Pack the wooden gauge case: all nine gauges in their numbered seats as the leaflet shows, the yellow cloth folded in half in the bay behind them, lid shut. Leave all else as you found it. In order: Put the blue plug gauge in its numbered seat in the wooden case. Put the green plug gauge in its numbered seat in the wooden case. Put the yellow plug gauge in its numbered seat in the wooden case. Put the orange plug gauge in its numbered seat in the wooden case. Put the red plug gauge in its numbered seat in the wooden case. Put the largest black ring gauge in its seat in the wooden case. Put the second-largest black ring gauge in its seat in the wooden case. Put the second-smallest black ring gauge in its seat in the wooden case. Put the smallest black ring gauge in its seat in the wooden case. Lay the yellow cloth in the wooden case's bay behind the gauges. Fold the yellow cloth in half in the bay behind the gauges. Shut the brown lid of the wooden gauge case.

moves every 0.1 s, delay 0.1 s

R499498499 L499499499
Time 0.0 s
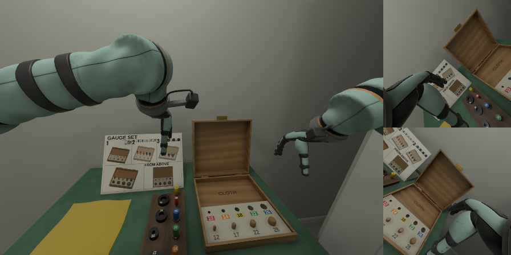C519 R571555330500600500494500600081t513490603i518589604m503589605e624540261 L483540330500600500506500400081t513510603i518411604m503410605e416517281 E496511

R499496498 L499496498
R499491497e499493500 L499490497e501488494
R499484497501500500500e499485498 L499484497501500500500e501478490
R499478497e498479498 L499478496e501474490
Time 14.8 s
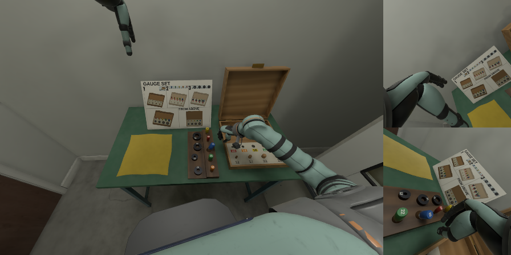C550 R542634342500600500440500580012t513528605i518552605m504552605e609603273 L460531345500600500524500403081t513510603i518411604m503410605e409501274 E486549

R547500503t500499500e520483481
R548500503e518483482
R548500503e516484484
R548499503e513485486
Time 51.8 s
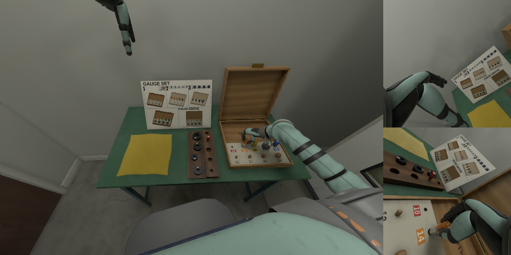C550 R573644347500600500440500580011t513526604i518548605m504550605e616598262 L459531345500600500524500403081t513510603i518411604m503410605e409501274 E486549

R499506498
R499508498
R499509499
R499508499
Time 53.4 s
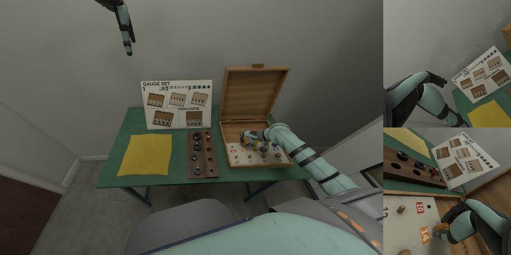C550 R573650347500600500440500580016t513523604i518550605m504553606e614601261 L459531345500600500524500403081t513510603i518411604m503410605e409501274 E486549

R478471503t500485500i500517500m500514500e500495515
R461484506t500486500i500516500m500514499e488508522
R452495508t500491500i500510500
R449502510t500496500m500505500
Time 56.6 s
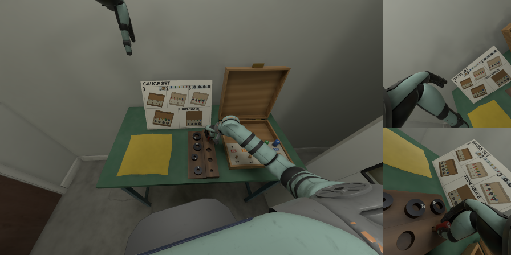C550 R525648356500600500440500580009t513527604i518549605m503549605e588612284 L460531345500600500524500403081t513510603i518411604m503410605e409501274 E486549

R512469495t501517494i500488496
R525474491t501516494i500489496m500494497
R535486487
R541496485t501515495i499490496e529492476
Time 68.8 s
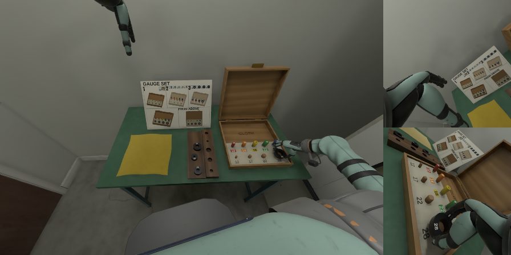C550 R616650331500600500440500580047t513510604i518570605m503569605e622591244 L459531345500600500524500403081t513510603i518411604m503410605e408501274 E486549

R499507498
R499505498
R499503499
hold
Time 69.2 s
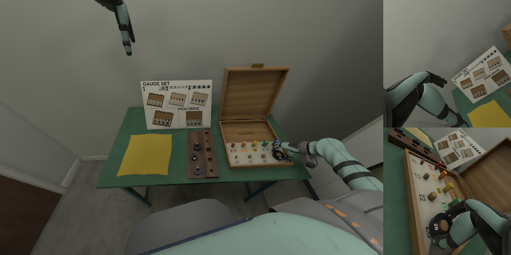C550 R616654331500600500440500580047t512510604i518570605m503569605e621593245 L459531345500600500524500403081t513510603i518411604m503410605e408501274 E486549

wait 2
R499500499t501514498i499491499m501495499
Rt500505500i500497500m500498500
Rt500499500i500501500m500501500
R499499498t500499500i500502500m500501500
R499493498t500499500i500502500m500502500
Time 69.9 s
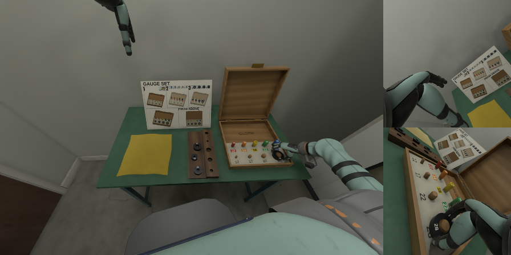C550 R616655332500600500440500580048t512509604i518570605m503569605e621594245 L459531345500600500524500403081t513510603i518411604m503410605e409501274 E486549

R499485499t500498500i500502500m500503500
R500472499t500494500i500505500m500506500
R497462499t501489500i500510500m500510500
R486463500500502500500t501488500m501511500
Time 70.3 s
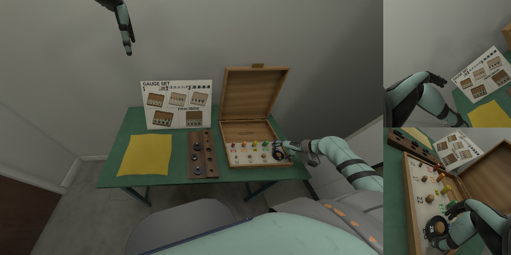C550 R616649331500600500440500580055t512506604i518573605m503573605e623590244 L459531345500600500524500403081t513510603i518411604m503410605e408501274 E486549

R473469503500504500500i500507500
R461482505500505500500
R453495506500506500500e499504507
R451500507500507501500e495512510
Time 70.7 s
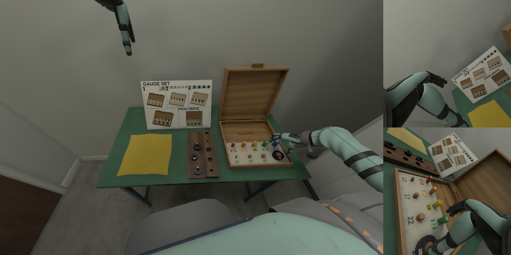C550 R605636333501600500445501583077t513495604i518583605m504584606e627582244 L459531345500600500524500403081t513510603i518411604m503410605e409501274 E486549

R450501507501507501500t500501500e493515513
R450501506501507500500e491518516
R450501505500507501500e487523519
R450500506500507501500e483526521
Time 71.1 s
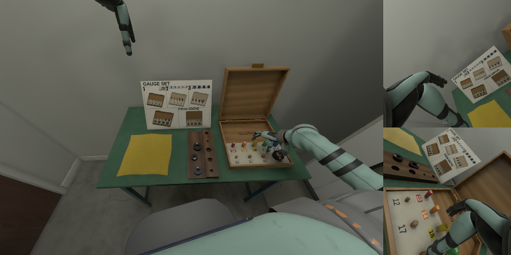C550 R584638336501600500454501589076t513495604i518584605m504584606e624588250 L459531345500600500524500403081t513510603i518411604m503410605e409501274 E486549

R451500506500507500500e479528523
R451501506500507500500
R451502506501507501500
R450503506501506501500
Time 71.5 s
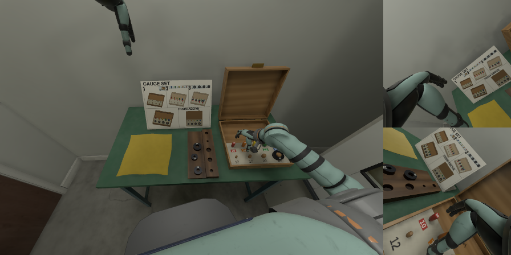C550 R562639340501600499464501593076t513495604i518584605m504584605e615601260 L459531345500600500524500403081t513510603i518411604m503410605e409501274 E486549

R451506506500505500500
R452509506500503500500
R452511506
R453513506
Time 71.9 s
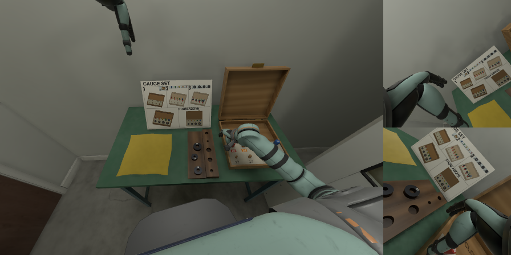C550 R540642343500600500472500596076t513495604i518584605m504584605e599612270 L460530345500600500524500403081t513510603i518411604m503410605e409501274 E486549

R454514505
R454514505
R457514505
R466511504
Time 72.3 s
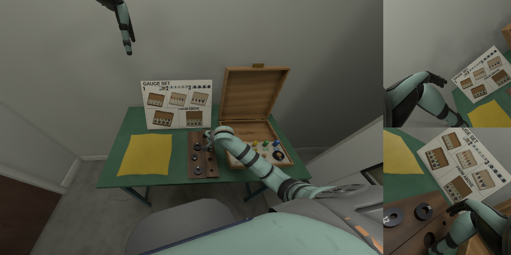C550 R520649346500600500472501596076t513495604i518584605m504584605e582619277 L460530345500600500524500403081t513510603i518411604m503410605e409501274 E486549

R477507502
R489503500
hold
hold
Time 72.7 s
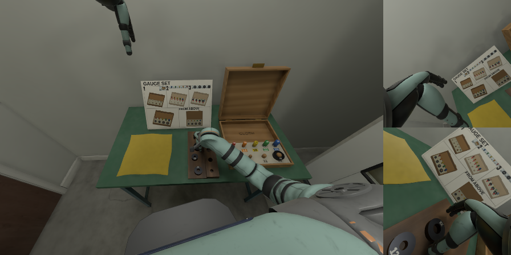C550 R509653348500600500471500596076t513495604i518584605m504584605e573621280 L460531345500600500524500403081t513510603i518411604m503410605e410500274 E486549

hold
hold
hold
hold
hold
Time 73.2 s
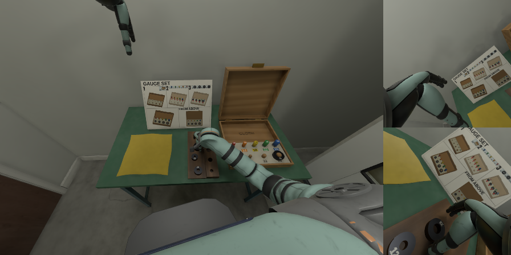C550 R509653348500600500471500596076t513495604i518584605m504584606e573621280 L460530345500600500524500403081t513510603i518411604m503410605e409501274 E486549

R501498499
R501498500
hold
hold
hold
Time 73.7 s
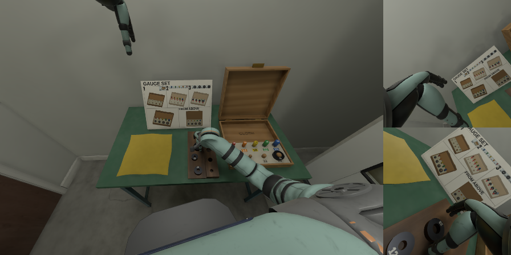C550 R509653348500600500471500596076t513495604i518584605m504584606e573621280 L460530345500600500524500403081t513510603i518411604m503410605e409500274 E486549

R500504499500497500500t500506500i500494500m500495500
R500509499500495500500t500511500i500489500m500489500
R500512499t500512500i500488500m500489500
R500513499500499500500t499511500i500489500m500489500
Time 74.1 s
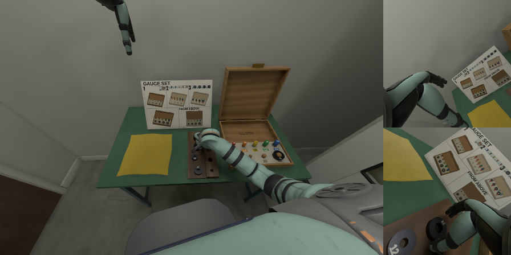C550 R509656348500600500467500595061t513503605i518576605m504577606e575620280 L460530345500600500524500403081t513510603i518411604m503410605e409501274 E486549

R500510499t499512500i500489500m500488500
R500506499t500504500i500498500m500498500
Rt501510499i500494499m500498499
Rt502518496i500489498m500497498
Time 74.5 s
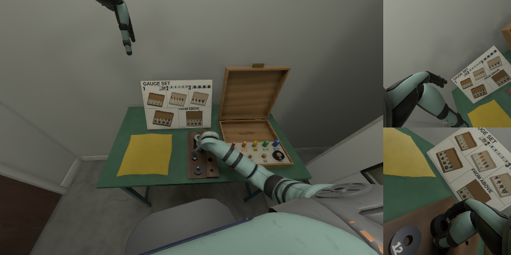C550 R509660348500600500467500594044t512511605i518568606m504568606e575620280 L460530345500600500524500403081t513510603i518411604m503410605e409501274 E486549

Rt502523495i500485497m500494498
R500498499
R500493499t502524495i499481497m500491499
R500485499
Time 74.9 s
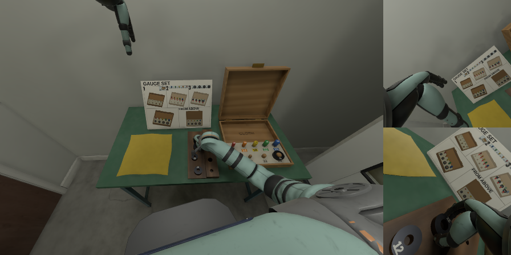C550 R509660348500600500467500594041t513514604i518567605m504567604e575620280 L460530345500600500524500403081t513510603i518411604m503410605e409501274 E486549

R500472499t502524494
R502462499t502523495i499483497m500493499
R514460496500498500500t502521495i499485497m500494499
R529465493500496500500t502519496i499486498m500495499e526491499
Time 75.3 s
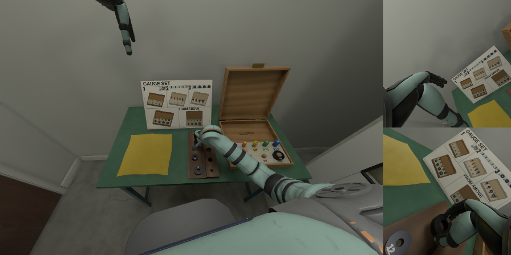C550 R509650348500600500467500594040t513514605i518566605m503566605e575620281 L460530345500600500524500403081t513510603i518411604m503410605e409500274 E486549

R543478491500495500500t501518496i499487498e540488492
R551491489500495500500t501517497e546486484
R553497488500494500500m501496499
R553498489500494499500
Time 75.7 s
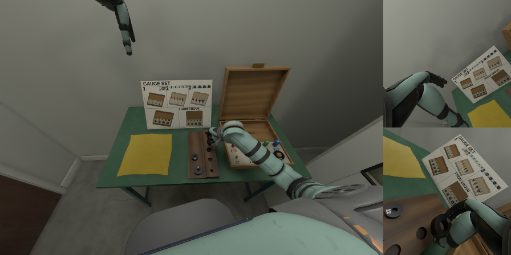C550 R529640344499600500460500591041t512513605i518567606m503566605e591615276 L460530345500600500524500403081t513510603i518411604m503410605e409500274 E486549

R553498489500495499500
R552499488500495500500
R551499488499494500500
R551498489499494499500e530470474
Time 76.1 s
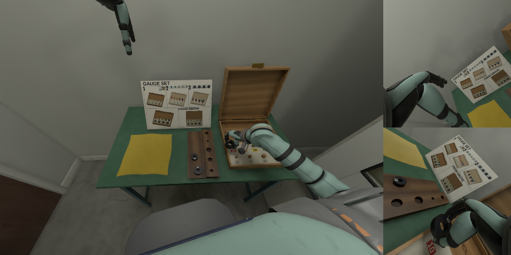C550 R553640339499600500451499587041t512513605i518567606m503566605e610604264 L460530345500600500524500403081t513510603i518411604m503410605e409501274 E486549

R552498489500495499500
R552499488500495500500
R550500489500494500500e518473478
R548502490500494499500t502518497m500495499e512480481
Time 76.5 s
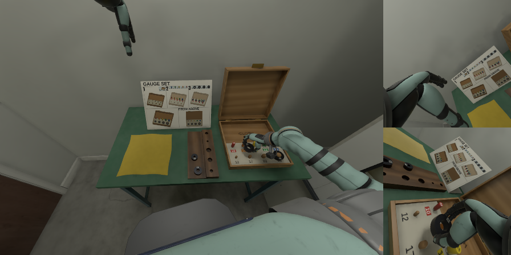C550 R576641335499600500444500583041t512513605i518567606m503566605e622591253 L459531345500600500524500403081t513510603i518411604m503410605e409501274 E486549

R541507491
R532511493
R524514494
R517513495
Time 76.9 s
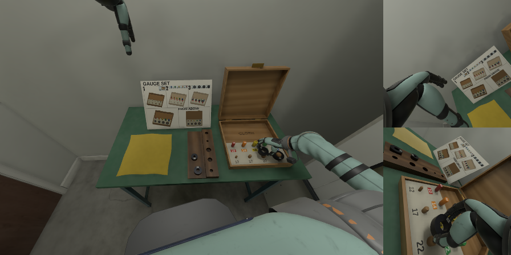C550 R592644332500600500441500580041t512513605i518567606m503566605e625585246 L459530345500600500524500403081t513510603i518411604m503410605e409501274 E486549

R509506496
hold
hold
R499498499
hold
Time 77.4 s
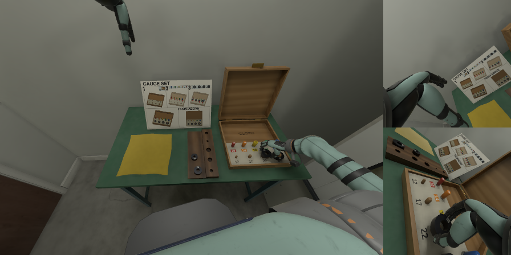C550 R597648331500600500441500580041t512513605i518567606m503566605e625586244 L459530345500600500524500403081t513510603i518411604m503410605e409501274 E486549

hold
hold
hold
R498497499
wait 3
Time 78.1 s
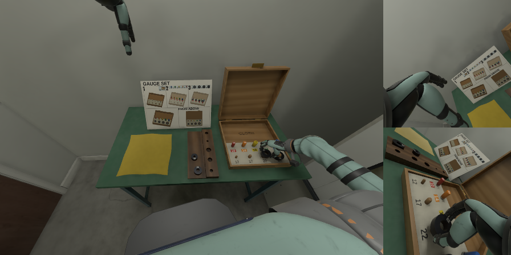C550 R597648331500600500441500580041t512513605i518567606m503566605e625586244 L459530345500600500524500403081t513510603i518411604m503410605e409501274 E486549

R499499499
R500500499
R500502498
R499504498
R499505499
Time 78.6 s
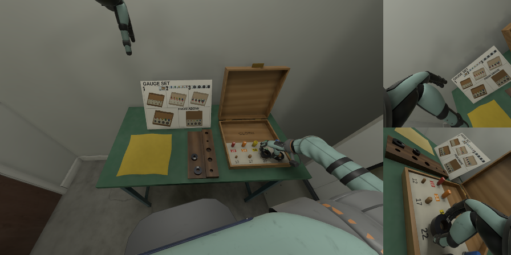C550 R597649331500600500441500580041t512513605i518567606m503566605e624587244 L459530345500600500524500403081t513510603i518411604m503410605e409501274 E486549

R499506499
R499507499
R499506499
R499503498
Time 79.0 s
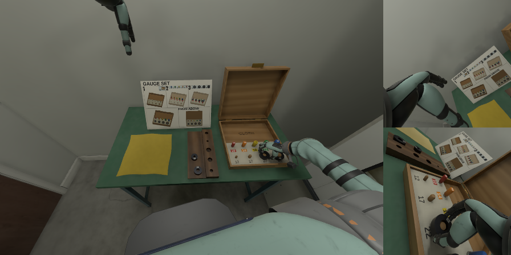C550 R597653331500600500441500580041t512513605i518567606m503566605e623589244 L459530345500600500524500403081t513510603i518411604m503410605e409501274 E486549

R500500498
hold
R499498499
hold
hold
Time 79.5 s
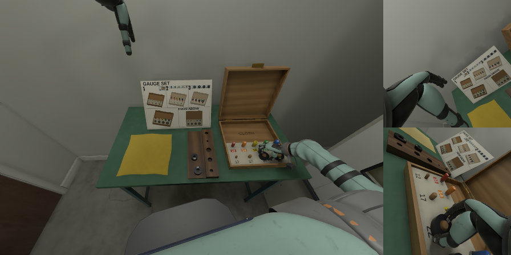C550 R597655331500600500441500580041t512513605i518567606m503566605e623590244 L459530345500600500524500403081t513510603i518411604m503410605e409501274 E486549

R499499499t500514497i500490498m501496499
R499500499t500505500i500497500m500499500
Rt500499500i500501500m500501500
R499498499t500499500i500502500m500502500
R499493499500499500500t500499500i500502500m500502500
R500485499t500498500i500502500m500503500
R500471499t500494500i500505500m500505500
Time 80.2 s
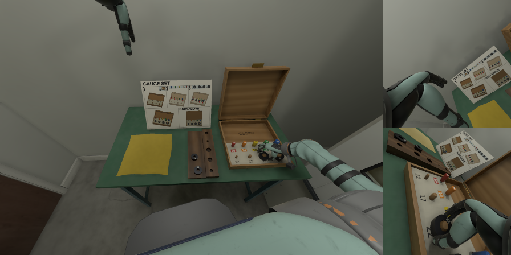C550 R597654331500600500441500580045t512511605i518568605m503568605e623590245 L459530345500600500524500403081t513510603i518411604m503410605e409501274 E486549

R497462498t501489500i500510500m500510500
R484463495500501500500t501488500i500511500m500511500e508481498
R470470492500502500500i500507500
R458483490500502500500t500496500
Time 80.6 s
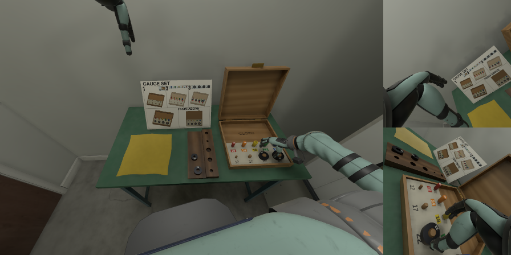C550 R594640330500600500441500580063t513502605i518578606m503577605e627581244 L459530345500600500524500403081t513510603i518411604m503410605e409501274 E486549

R451496490500502501500
R450501489500502501500e490523506
R450502488500502501500e486529507
R449502488500502501500e484531510
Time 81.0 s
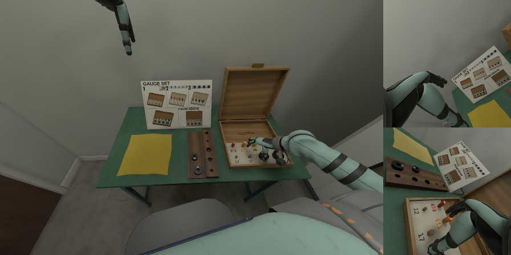C550 R574637326501600500443501582071t513498605i518580606m503581605e626585246 L459531345500600500524500403081t513510603i518411604m503410605e409501274 E486549

R448501488500503500500e480534512
R449502489500503500500e475535513
R449504489500502501500e471536513
R450507488500501501500e467536511
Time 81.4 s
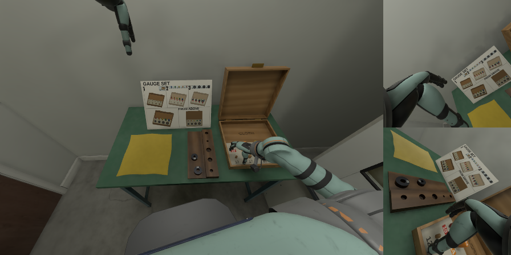C550 R552639321501600500447500585071t513498605i518580606m503581605e616600251 L459531345500600500524500403081t513510603i518411604m503410605e409501274 E486549

R451510489500501500500e463535509
R451513489
R452515489
R454517489
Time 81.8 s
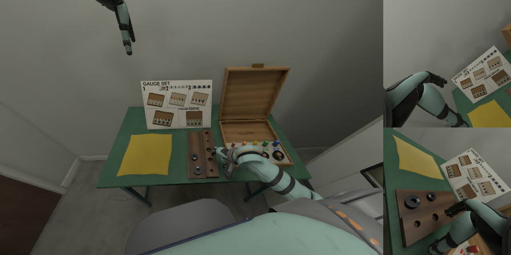C550 R530644317501600500449500586071t513498605i518580606m503581605e600615255 L460531345500600500524500403081t513510603i518411604m503410605e409501274 E486549

R457517489
R465514491
R476509494
R489504497
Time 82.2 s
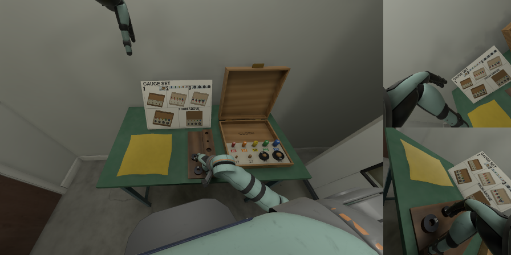C550 R511652313501600500449501586071t513498605i518580606m503581605e584624255 L460531345500600500524500403081t513510603i518411604m503410605e409501274 E486549

R498500498
hold
hold
hold
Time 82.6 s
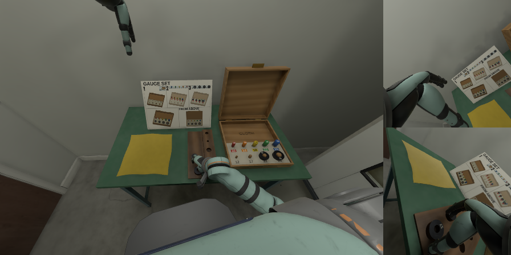C550 R508653312500600500449500586071t513498605i518580606m503581605e582625255 L460531345500600500524500403081t513510603i518411604m503410605e409501274 E486549

hold
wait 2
R501499500
hold
R500499499
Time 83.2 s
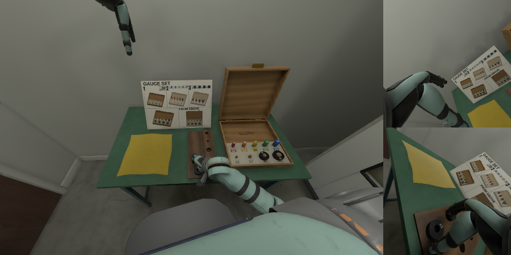C550 R509653312500600500448500586071t513498605i518580606m503581605e582625255 L460531345500600500524500403081t513510603i518411604m503410605e409501274 E486549

hold
hold
R499504499500497500500t500501500i500498500m500497500
R499509499500495500500t500507500i500493500m500492500
R500512499t500510500i500489500m500488500
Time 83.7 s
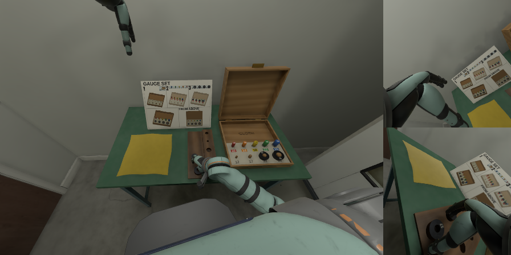C550 R508654312500600500447500585070t513498605i518580606m503580605e583624255 L460531345500600500524500403081t513510603i518411604m503410605e409501274 E486549

R501513499t500510500i500489500m500488500
R500510499t500509500i500490500m500488500
R500506499t500509500i500489500m500490500
Rt500509500i500495500m500495500
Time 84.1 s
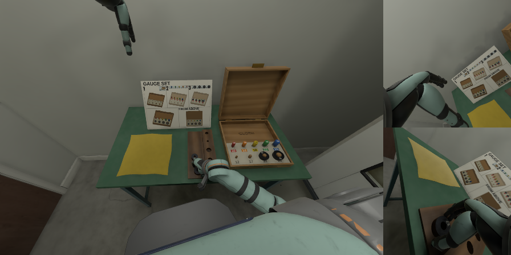C550 R508660312500600500445500583046t513508605i518568606m503567605e584624255 L460531345500600500524500403081t513510603i518411604m503410605e409501274 E486549

R500500499t500501500m500499500
Rt500506499i500494499m500497499
R500498499500499500500t501516497i500488497m500494498
R500493499t502523494i499484495m501492497
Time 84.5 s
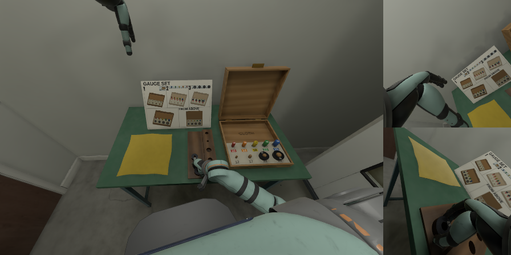C550 R508661312500600500445500583038t513512605i518563606m503563605e585624255 L460531345500600500524500403081t513510603i518411604m503410605e409501274 E486549

R500486499t501519496i499488497m501494498
R500474499t501517496i499488497m501492498
R502464500m500492499
R512461502t501519496i500487497
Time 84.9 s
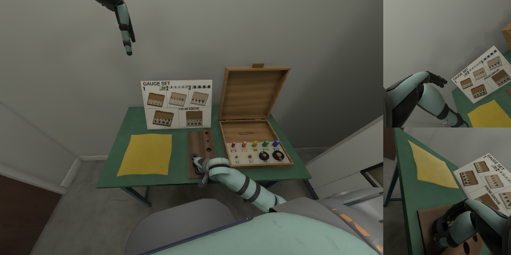C550 R509655312500600500444500583035t513514605i518561605m504561605e584624256 L460531345500600500524500403081t513510603i518411604m503410605e409501274 E486549

R524464505t502522495i499486497m500491498
R536477509500499500500t502523494i499485496e531485505
R545490511t502522495i499486497
R549496512500499500500t501521496i500487497
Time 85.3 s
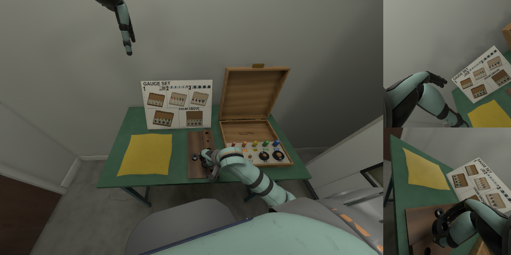C550 R519641315500600500443500582035t513513604i518560605m503560605e591621258 L460531345500600500524500403081t513510603i518411604m503410605e410501274 E486549

R550498511t501519496m501492498
R549499511t501518496i499488497
R548499511501499499500t501517497i499489498m500493498
R547498511501498499500t501515497i499490498m500494498
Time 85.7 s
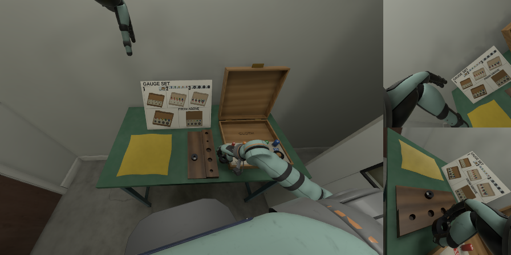C550 R537641320499600499443500582035t513513604i518560605m503560606e609608254 L460531345500600500524500403081t513510603i518411604m503410605e409501274 E486549

R547498511i499491498e524471490
R547500511500499500500t501514498e519474490
R545502510e515477492
R538507509t500515498i500491498
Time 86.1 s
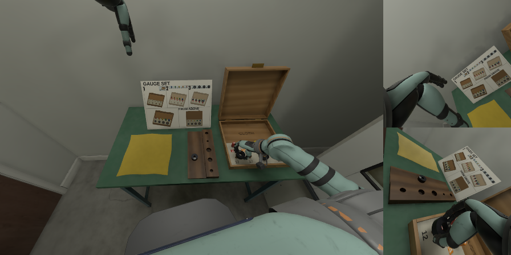C550 R562641326499600500440500580035t513513604i518560605m503560606e620594249 L459531345500600500524500403081t513510603i518411604m503410605e409501274 E486549

R529512507t501517497
R521514504t501518497i500490498
R515512502
R507506500
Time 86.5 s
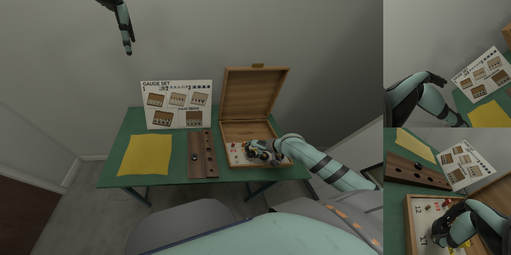C550 R576646329499600500440500580035t513513604i518560605m503560605e623590247 L459531345500600500524500403081t513510603i518411604m503410605e409501274 E486549

R501501499
hold
Rt501516497
hold
hold
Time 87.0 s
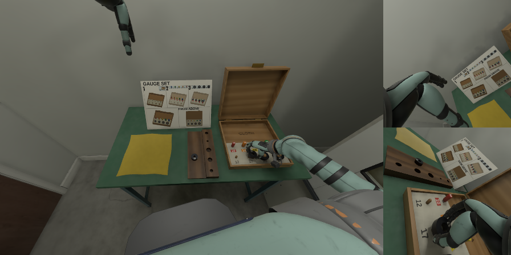C550 R578648330500600500440500580035t513513604i518560606m503560605e623590247 L459531345500600500524500403081t513510603i518411604m503410605e409501274 E486549

hold
hold
R498497499
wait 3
R498499499
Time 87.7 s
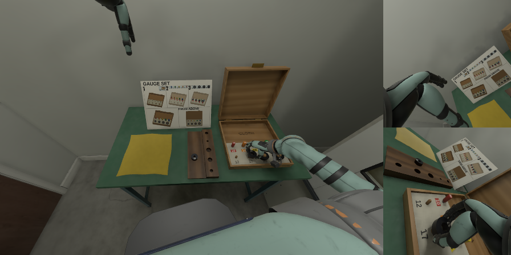C550 R578648330500600500440500580035t513513604i518560606m503560605e623590247 L459531345500600500524500403081t513510603i518411604m503410605e409501274 E486549

R497500499
R498502499
R499504499
R499506499
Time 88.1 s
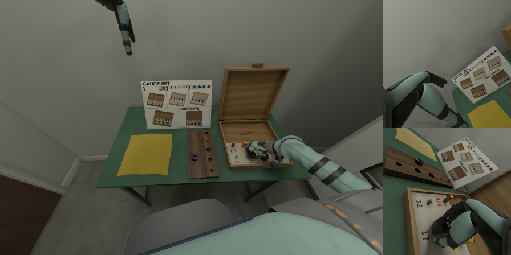C550 R577650330500600500440500580035t513513604i518560606m503560605e622591247 L459531345500600500524500403081t513510603i518411604m503410605e409501274 E486549

R499507499
R499507499
R499506499
R499503498
